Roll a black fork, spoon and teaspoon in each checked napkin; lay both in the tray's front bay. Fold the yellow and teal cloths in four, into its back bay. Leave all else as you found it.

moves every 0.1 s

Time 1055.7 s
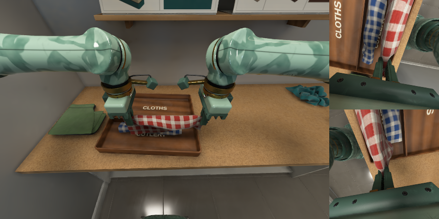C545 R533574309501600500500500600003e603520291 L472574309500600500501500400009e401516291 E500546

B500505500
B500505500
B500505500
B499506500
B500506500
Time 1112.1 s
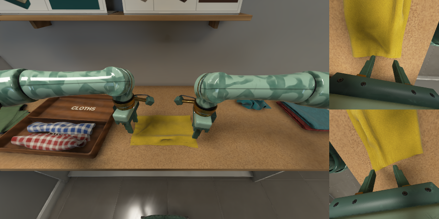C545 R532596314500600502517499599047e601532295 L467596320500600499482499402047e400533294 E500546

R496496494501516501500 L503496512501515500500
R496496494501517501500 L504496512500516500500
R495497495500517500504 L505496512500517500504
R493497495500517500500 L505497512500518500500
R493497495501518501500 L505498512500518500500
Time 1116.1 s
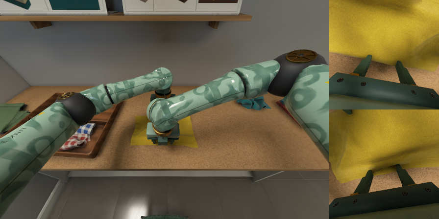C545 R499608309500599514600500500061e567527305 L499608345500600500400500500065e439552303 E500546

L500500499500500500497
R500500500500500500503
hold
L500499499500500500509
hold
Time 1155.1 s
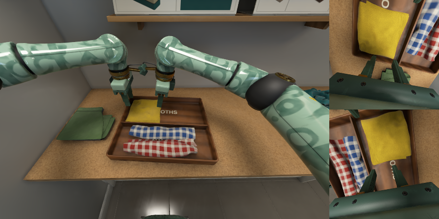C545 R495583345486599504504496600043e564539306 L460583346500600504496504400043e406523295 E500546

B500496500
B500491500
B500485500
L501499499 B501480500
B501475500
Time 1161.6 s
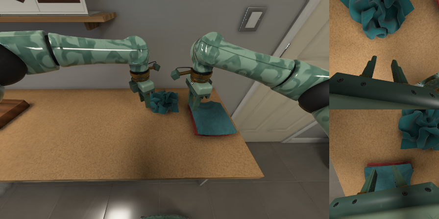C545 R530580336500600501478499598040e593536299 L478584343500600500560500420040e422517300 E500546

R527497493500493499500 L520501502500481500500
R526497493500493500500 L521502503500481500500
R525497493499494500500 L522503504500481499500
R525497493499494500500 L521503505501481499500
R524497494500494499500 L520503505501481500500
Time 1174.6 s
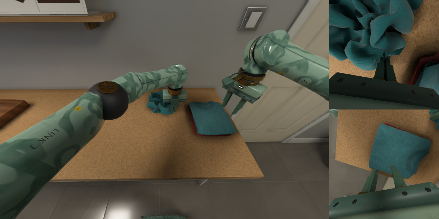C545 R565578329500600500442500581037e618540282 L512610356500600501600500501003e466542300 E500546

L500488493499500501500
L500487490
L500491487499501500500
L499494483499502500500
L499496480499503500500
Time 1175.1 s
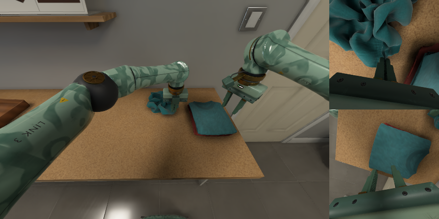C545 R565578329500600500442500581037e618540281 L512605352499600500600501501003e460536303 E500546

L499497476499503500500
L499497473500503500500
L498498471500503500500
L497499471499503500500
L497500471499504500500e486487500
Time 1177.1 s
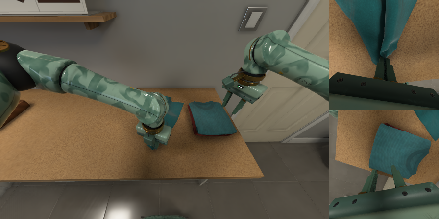C545 R565578329500600500442500581037e618540281 L491605302500600500593500463003e424521301 E500546

L479501489500505500500
L479501490499504500500
L480500491499504501500
L483500493500504501500
L489500496
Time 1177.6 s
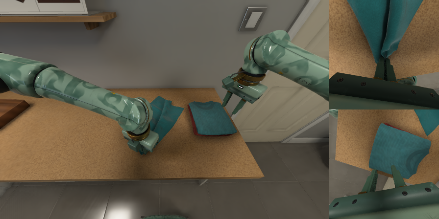C545 R565578329500600500442500581037e618540281 L480605297499600500589500455003e414521299 E500546

hold
hold
hold
hold
R492500505500497500500
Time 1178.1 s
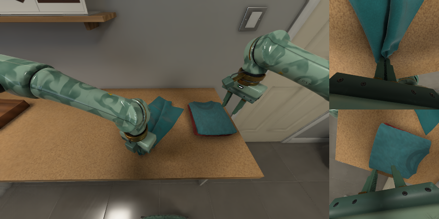C545 R565578329500600500442500581037e618540281 L479605297499600500589501454003e413521298 E500546

R483500511500495500503
R478501515500494500500
R476502516501494500500
R475504517501494500500
R475505517501494500500
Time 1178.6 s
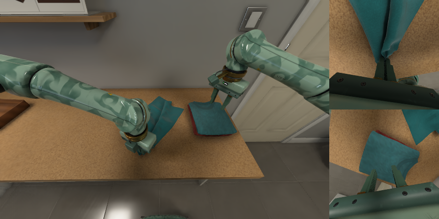C545 R555579337500600500434500575040e608541290 L479605297499600500589501454003e413521298 E500546

R474506518500493500500
R473506518500493500500
R472508518501492500500
R472509518501492500503
R472510518501492500500
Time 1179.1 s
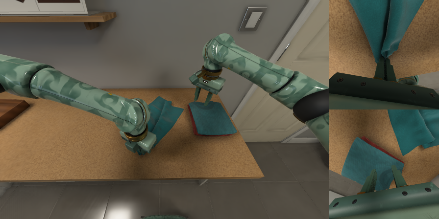C545 R542583345500600499425501566040e593544299 L479605297499600500589501454003e413521298 E500546

R473510518501493500500
R473512517501493500500
R473514517501494500500
R474516516501494500500
R477518515501495501500
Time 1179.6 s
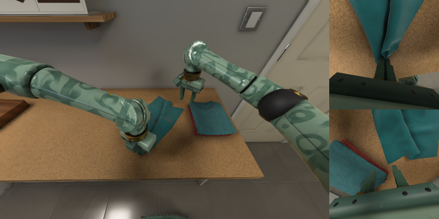C545 R526590355501600499417501556043e575549304 L479605297499600500589501454003e413521298 E500546

R482520511501495501500
R487520508501496500500
R491521506501497500500
R493520504501498500500
R497513502
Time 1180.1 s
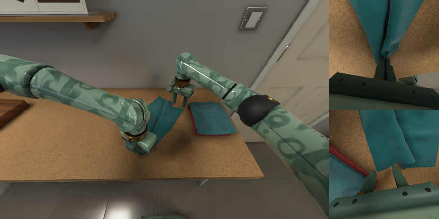C545 R519601359500600500413501550043e565554304 L479605297499600500589501454003e413521298 E500546

R499505500
hold
hold
hold
hold
R501504500500497500500
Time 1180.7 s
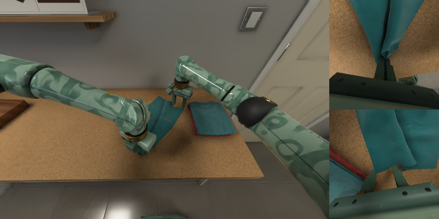C545 R519603359500600500413500550043e565555304 L479605297499600500589501454003e413521298 E500546

R501509500500495500500
R501513500500494500500
R502512500501495501500
R502507500501497500500
hold
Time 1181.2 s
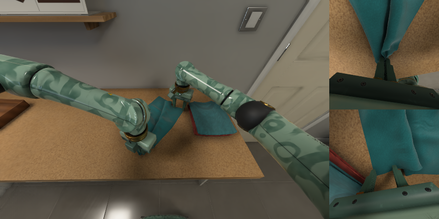C545 R520608360500600501409500542043e565558303 L479605297499600500589501454003e413521298 E500546

hold
hold
R500500499
R500501499
R500503500
R500503500
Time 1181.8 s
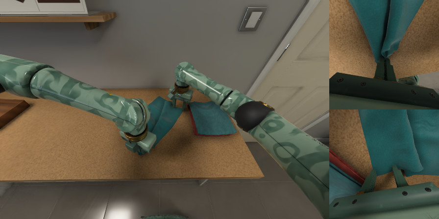C545 R520609360500600501409500542043e565559303 L479605297499600500589501454003e413521298 E500546

R500503499
R500504499
R499504499500500501495 L500500499
R499503499
hold
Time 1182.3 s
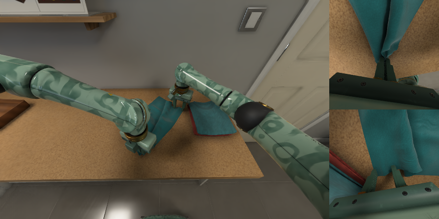C545 R520609360500600501409500542038e565559303 L479605297499600500589501455003e413521299 E500546

hold
R498503500500500500494
hold
R498502500500500501500
hold
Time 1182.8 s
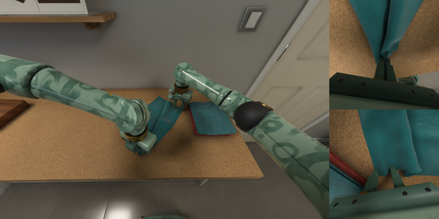C545 R520609360501600500409501542032e564559303 L479605297499600500589501454003e413521299 E500546

R498503500500500501496
hold
hold
R498502500
R498503500500500501494
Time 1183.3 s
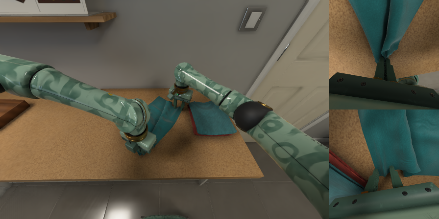C545 R520609360501600500409500542023e564559303 L479605297499600500589501454003e413521298 E500546

hold
R498502500
R498503500
R498503500500499501495
hold
R498503500
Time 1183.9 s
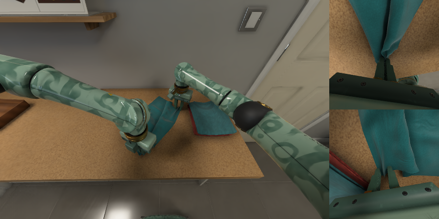C545 R520609360500600500409500542019e564559303 L479605297499600500589501454003e413521298 E500546

hold
R498503500501500500494
hold
hold
R498503500
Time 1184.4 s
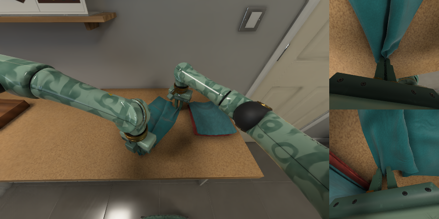C545 R519609360501600501409500542013e564559303 L479605297499600500589501454003e413521298 E500546

R498503500500500501496
R497503500
hold
hold
R498502500500500500497
hold
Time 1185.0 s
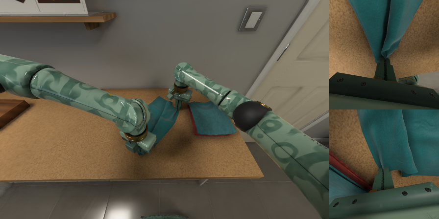C545 R519609360500600501409500542003e563559303 L479605297499600500589501454003e413521298 E500546

R498503500500500501504
hold
R498503499500500500497
hold
R498503500
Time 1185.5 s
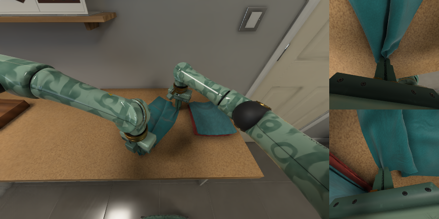C545 R519609360501600501409500542002e563559303 L479605297499600500589501454003e413521298 E500546

R498503500500500501500
hold
R498503499500500501504
hold
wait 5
R498494499500503500500 L500495500500502499500
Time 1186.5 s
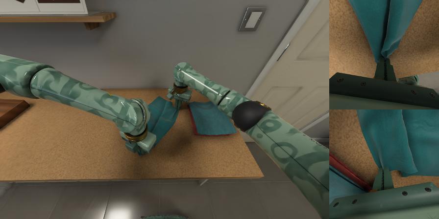C545 R519609360500600501409500542002e563559303 L479605297499600500589501454003e413521298 E500546

R497485498499506501500 L499491500500504499500
R497477497499508501500 L499488500500506499500
R498475495500508500500 L500486500500506500500
R500475494500509500500 L499483501500507500500
R501475494501509500500 L496482501501508500500
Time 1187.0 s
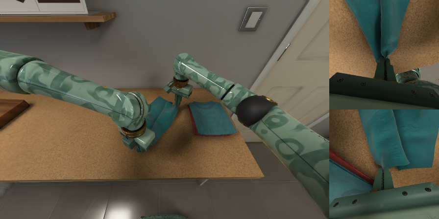C545 R518599359500600500416499554002e565554304 L479599297500600500584500446003e411518297 E500546

R503474492501509500500 L492479502502509500500
R503474489502509500500 L489476503502509501500
R505474486502510500500 L485473504502509501500
R505473484501510501500 L483472504502510501500
R505473483501510501500 L482471505502511500500
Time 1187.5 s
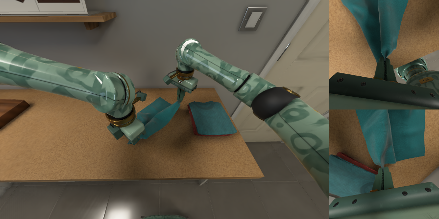C545 R520586353499600505426496567002e574547304 L472586299500600504574502433003e403511290 E500546

R504473483502511500500 L482471505502511501500
R503472482502511500500 L483471505503511501500
R502472482502511501500 L485472505504511502500
R502472481503511502500 L486472506504511502500
R501472481503511502500 L487472506504511502500
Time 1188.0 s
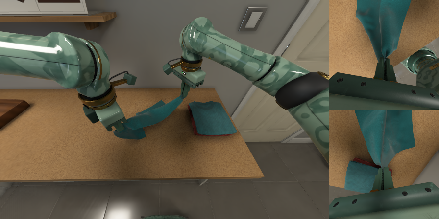C545 R521572344499599510441491580002e582536303 L464571302500600510559508420003e394506281 E500546

R501472480503511502500 L487472506504511502500
R501472479503511502500 L487473506504511502500
R501472479504512502500 L488473506504511502500
R501472479503512501500 L488473505504511502500
R500473479503511501500 L489473505504511502500
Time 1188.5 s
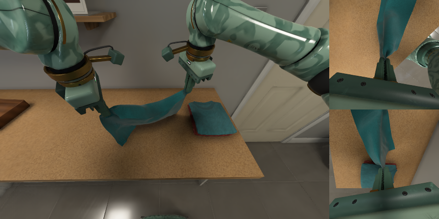C545 R522557334499598517459484590002e588522300 L457557305499599517541516410003e388503274 E500546

R500473480503511502500 L490473504504511502500
R501473480504510502500 L491473503504511502500
R501474481503509502500 L492474502504510502500
R499474481503508502500 L492475502504508502500
R498475482503508502500 L493475502504507502500
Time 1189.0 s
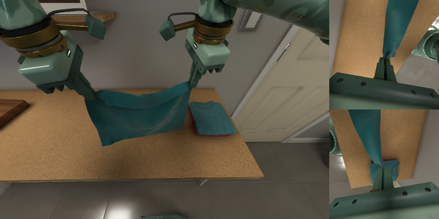C545 R522543324499597524476476594002e591508294 L452543307500597524524523406003e385501269 E500546

R498475483503507502500 L494476502503507502500
R498476484503507502500 L494476501503507502500
R498477484503507502500 L494477501503507502500
R497478485503506502500e498483490 L495478501504506503500
R496479486503506502500 L496479501504506502500
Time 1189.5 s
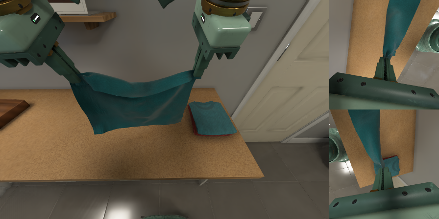C545 R521531316499595530489470595002e591497288 L449531308500596530511529405003e385497265 E500546

R496480486502506502500 L497479501503506502500
R496480486502505501500 L497480501503506502500
R497482488502505501500 L497483500502505502500
R498489493 L498489499502503501500
hold
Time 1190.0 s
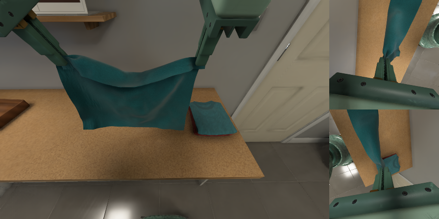C545 R519522310499594534499466594002e589489283 L447522309500594534502534406003e385495263 E500546

hold
R501500500
hold
hold
hold
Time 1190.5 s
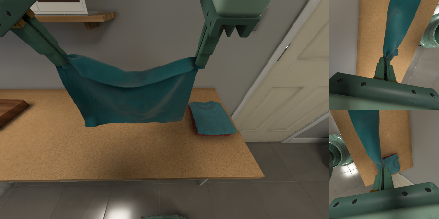C545 R519522310499594534499466594002e589489282 L447522309500594534502534406003e385495263 E500546

R501500499
R501500499
hold
hold
hold
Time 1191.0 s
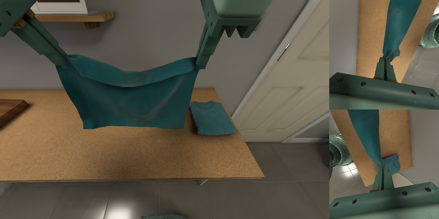C545 R519522310499594534499466594002e589489282 L447522309500594534502534406003e385495263 E500546

hold
hold
hold
hold
hold
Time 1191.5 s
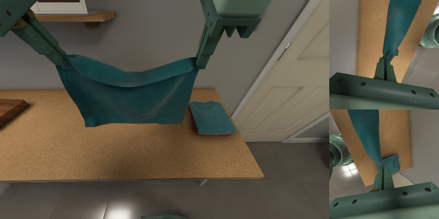C545 R519522310499594534499466594002e589489282 L447522309500594534502534406003e385495263 E500546

hold
hold
hold
hold
hold
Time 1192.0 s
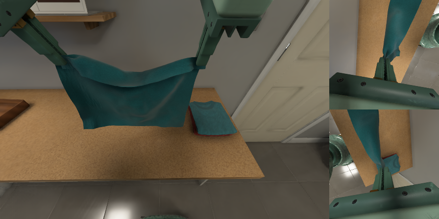C545 R519522310499594534499466594002e589489282 L447522309500594534502534406003e385495263 E500546

hold
hold
hold
hold
hold
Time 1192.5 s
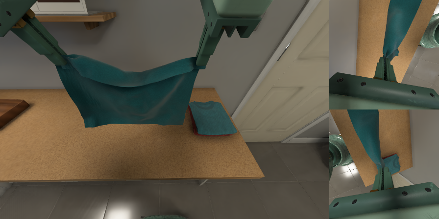C545 R519522310499594534499466594002e589489282 L447522309500594534502534406003e385495263 E500546

hold
hold
hold
hold
hold
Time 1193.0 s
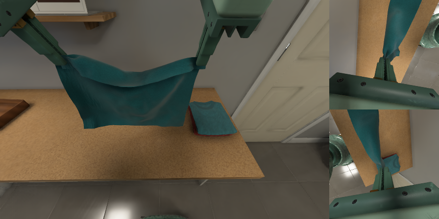C545 R519522310499594534499466594002e589489282 L447522309500594534502534406003e385495263 E500546

R498501507501500500500 L497503507
R496502515 L495507514501500500500
R495503519501500500500 L493510518
R496503520502500501500 L492510519502500500500
R496502519 L493509518
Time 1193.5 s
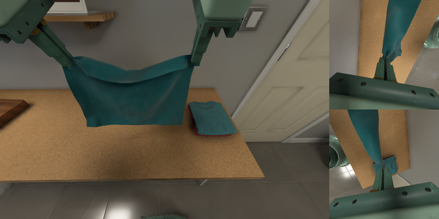C545 R518523317499594535498465594002e587491285 L445525315500594535502535406003e384499265 E500546

R496503520502500500500 L493509518502500500500
R495504521502500500500 L493510520
R495505522502500500500 L493511521502500500500
R496505522502500500500 L494511521
R497505523503501500500e493513511 L495511521502500500500
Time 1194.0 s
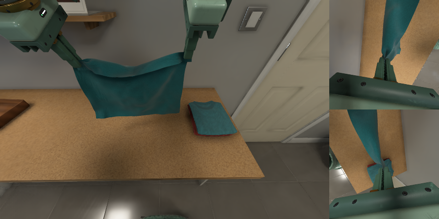C545 R515526328499593537498463593002e583496290 L441531326500593537502537407003e383505270 E500546

R497505523 L496512522502500500500
R498506524502500500500 L496513523502500500500
R499507524502500500500 L497513524502500500500
R499507525502500500500 L499512524503500500500
R499507526502500501500 L500512525
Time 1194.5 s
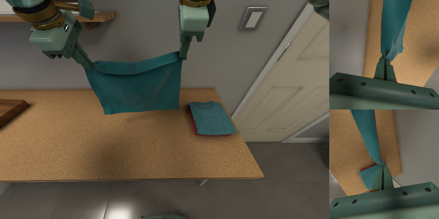C545 R514529341500592540499460592002e579503295 L439538339500592540502540408003e385511275 E500546

R500507527502500501500 L500512526
R500508527502500500500 L500513527502500500500
R500509528502500500500 L500513528
R500510528502500500500 L499513528502500500500
R500512527502500500500 L500514527
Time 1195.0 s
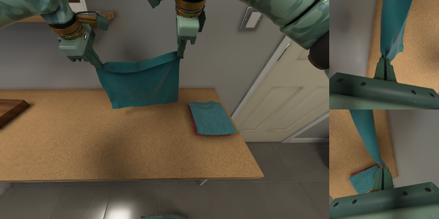C545 R514534356499591542499458591002e574510300 L439546353500591542502542409003e389516282 E500546

R500513524502500500500 L500516524502500500500
R499515521 L500518522
R500519518500500500500 L500522519500500500500
R500524514498500500500 L501525514497500500500
R500526503496500500500 L500527503496500500500
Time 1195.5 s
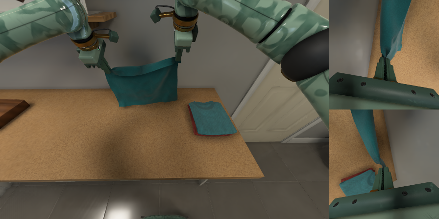C545 R514544367499591541498459591002e569518303 L439557364500591541502541409003e394523288 E500546

R500526490495500500500 L500527491495500500500
R500525480494500500500 L500526482495500500500
R500525476494500501500 L501526478494500500500
R500525476493500500500 L500525477493500500500
R500524476493500500500 L500524476493500500500
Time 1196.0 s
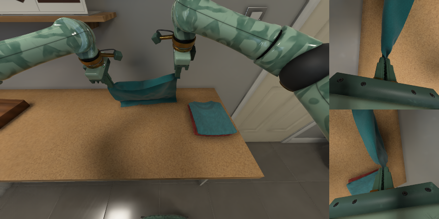C545 R514557359499594534499466594002e574523304 L439570358500594533502533406003e391528286 E500546

R501523475494500500500 L500523476494500500500
R501523474494500500500 L501523476494500500500
R501522475493500500500 L501522476494500500500
R500522476493500500500 L500522476494501500500
R500522476495500500500 L500522477494501500500
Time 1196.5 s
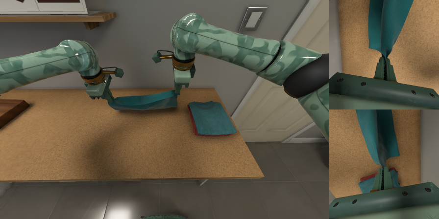C545 R514570346499598522499478598002e579528303 L439583344500598522502522402003e386532283 E500546

R500522476496500500500e506513500 L501521477495500500500
R500522477495500500500 L501520477496500500500
R500522478495500500500 L500521478496500500500
R500521478496500500500 L500520479495500500500
R500520477496500500500 L500519480495500500500
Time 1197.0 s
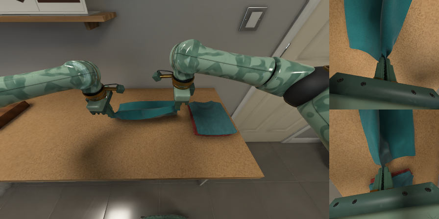C545 R514581335499599515498485599002e583534303 L440593334500599515502515401003e383536280 E500546

R501520478496500500500 L500516481496500500500
R500519478496500500500 L500514482496500500500
R500518478496500500500 L500511483496500500500
R500518478496500500500 L500509484496500500500
R500517479496500500500 L500508486497500500500
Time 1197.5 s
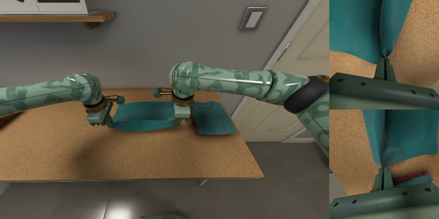C545 R514592323499600508499492600002e585539302 L440601324500600507502507400003e381539278 E500546

R500516479497500500500 L501507487497500500500
R501516479497500500500 L500506488497500500500
R501515479497500500500 L500505489497500500500
R500514479497500500500 L500505489497500500500
R500513479498500500500 L500505490
